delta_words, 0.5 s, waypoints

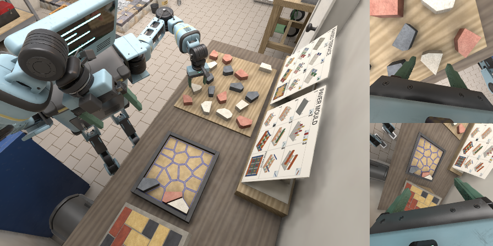R -180 431 318, 36 93 4, 91 -36 22, 110. L 59 848 843, 0 100 0, -96 0 -27, 75. Base. Camera 927, -1 83 56, 100 1 0

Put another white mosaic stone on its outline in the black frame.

R right 0 L down 31 away 3 tipaway 0
